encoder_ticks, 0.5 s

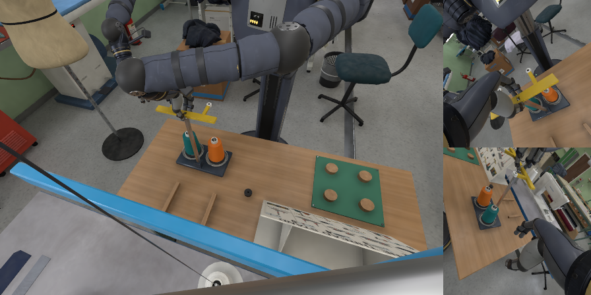R joints 106 82 -121 111 109 -44 -38, 451 -330 260, 0 0 -100, 58 82 0, 62, tips 15 8 125, 24 85 126, 6 85 126, -10 40 66, -21 39 60. L joints 91 -5 -94 46 128 -103 -111, 499 -64 324, -1 2 -100, 97 25 -1, 17, tips 15 -31 124, 23 -62 125, 6 -62 125, -10 -42 56, -22 -42 51. Torso joints 799. Base. Camera 804 303 758, -47 -37 -80, -55 83 -6
3257,2986,670,3315,3288,1552,1615,62,15,8,125,24,85,126,6,85,126,-10,40,66,-21,39,60,3079,1986,976,2572,3501,876,789,17,15,-31,124,23,-62,125,6,-62,125,-10,-42,56,-22,-42,51,799,0,0,2048

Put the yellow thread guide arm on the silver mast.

3257,2987,671,3315,3288,1551,1615,62,16,7,125,24,85,126,6,85,126,-10,40,66,-21,39,60,3072,1986,976,2572,3495,881,785,2,15,-42,121,22,-56,123,6,-57,123,-11,-42,57,-21,-41,51,799,0,0,2048
